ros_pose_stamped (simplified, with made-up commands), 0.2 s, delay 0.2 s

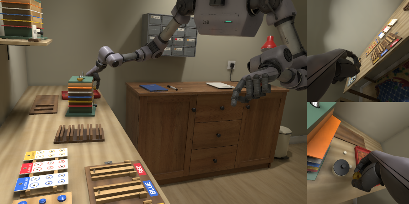R 379 -615 89, -17 1 -99, 54 -84 -10, 20, tips 15 30 124, 22 63 125, 5 66 125, -12 42 56, -28 39 52. L 472 387 220, 43 30 -85, -90 25 -36, 0, tips 32 -78 94, 26 -110 121, 5 -40 64, -11 -38 59, -27 -36 54. Base. Camera 1123 659 396, -68 -69 -26, -72 69 5
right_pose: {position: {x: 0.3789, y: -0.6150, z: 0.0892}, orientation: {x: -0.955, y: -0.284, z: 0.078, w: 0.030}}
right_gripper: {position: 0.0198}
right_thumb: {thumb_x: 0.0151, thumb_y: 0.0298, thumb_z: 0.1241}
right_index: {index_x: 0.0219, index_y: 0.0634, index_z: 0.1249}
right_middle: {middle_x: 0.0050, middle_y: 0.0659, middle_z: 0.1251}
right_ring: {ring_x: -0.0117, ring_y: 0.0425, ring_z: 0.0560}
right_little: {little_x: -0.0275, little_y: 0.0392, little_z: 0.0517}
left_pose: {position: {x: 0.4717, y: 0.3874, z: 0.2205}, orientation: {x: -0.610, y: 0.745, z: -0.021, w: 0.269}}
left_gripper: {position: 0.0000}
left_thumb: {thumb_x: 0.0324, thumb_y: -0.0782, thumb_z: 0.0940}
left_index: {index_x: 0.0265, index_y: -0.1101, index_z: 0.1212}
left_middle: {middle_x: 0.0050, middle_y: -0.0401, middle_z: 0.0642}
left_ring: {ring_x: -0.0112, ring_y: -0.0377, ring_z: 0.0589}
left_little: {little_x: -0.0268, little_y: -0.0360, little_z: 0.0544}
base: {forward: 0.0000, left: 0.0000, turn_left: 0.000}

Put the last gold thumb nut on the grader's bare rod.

right_pose: {position: {x: 0.3887, y: -0.6127, z: 0.1221}, orientation: {x: -0.902, y: -0.410, z: 0.130, w: 0.051}}
right_gripper: {position: 0.0048}
right_thumb: {thumb_x: 0.0161, thumb_y: 0.0418, thumb_z: 0.1211}
right_index: {index_x: 0.0219, index_y: 0.0593, index_z: 0.1239}
right_middle: {middle_x: 0.0050, middle_y: 0.0579, middle_z: 0.1222}
right_ring: {ring_x: -0.0116, ring_y: 0.0421, ring_z: 0.0560}
right_little: {little_x: -0.0274, little_y: 0.0397, little_z: 0.0511}
left_pose: {position: {x: 0.4717, y: 0.3875, z: 0.2205}, orientation: {x: -0.610, y: 0.745, z: -0.021, w: 0.269}}
left_thumb: {thumb_x: 0.0323, thumb_y: -0.0782, thumb_z: 0.0940}
left_index: {index_x: 0.0267, index_y: -0.1096, index_z: 0.1210}
left_middle: {middle_x: 0.0050, middle_y: -0.0399, middle_z: 0.0650}
left_ring: {ring_x: -0.0108, ring_y: -0.0377, ring_z: 0.0589}
left_little: {little_x: -0.0269, little_y: -0.0360, little_z: 0.0543}
